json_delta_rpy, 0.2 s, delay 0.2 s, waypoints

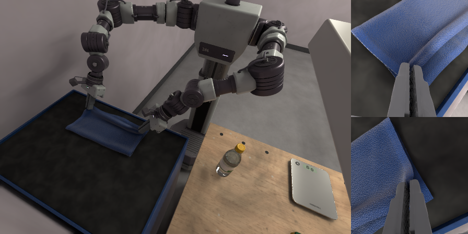R 612 -445 31, 49 -12 -86, -26 -97 -1, 5. L 612 -167 33, 40 -58 -71, -82 -57 1, 4. Camera 934 97 613, -62 -21 -76, -41 91 9

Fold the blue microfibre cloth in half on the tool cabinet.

{"right": {"position": {"x": -6.4, "y": -5.1, "z": -24.0}, "rotation": {"roll": -0.5, "pitch": 0.2, "yaw": -0.2}, "grip": 0.14}, "left": {"position": {"x": -1.6, "y": 3.7, "z": -24.0}, "rotation": {"roll": 1.1, "pitch": 0.4, "yaw": 0.3}, "grip": 0.14}}
